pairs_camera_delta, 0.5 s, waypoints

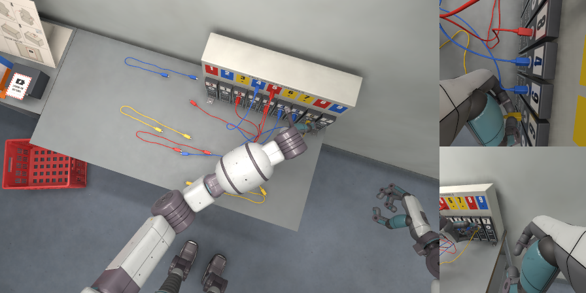R 505 183 1002, -56 -5 83, 38 -90 20, 13, tips 24 35 133, 26 82 135, 9 54 92. L 336 -78 1180, 80 -30 51, 49 -16 -86, 1, tips 24 -41 133, 27 -69 136, 9 -56 78. Base. Camera 1286, -1 -15 -99

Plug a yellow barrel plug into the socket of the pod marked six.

R: position x=+0 y=+0 z=+0 grip=+1 thumb thumb_x=+0 thumb_y=-1 thumb_z=+0 index index_x=+0 index_y=+1 index_z=+0 middle middle_x=+0 middle_y=+0 middle_z=+0 | L: position x=+2 y=-6 z=+2 rotation rx=-0.1 ry=-0.1 rz=+0.1 grip=-1 thumb thumb_x=+2 thumb_y=-14 thumb_z=-7 index index_x=+3 index_y=+14 index_z=-8 middle middle_x=+0 middle_y=+0 middle_z=+0 | base forward=+0 left=+0 turn_left=+0.0
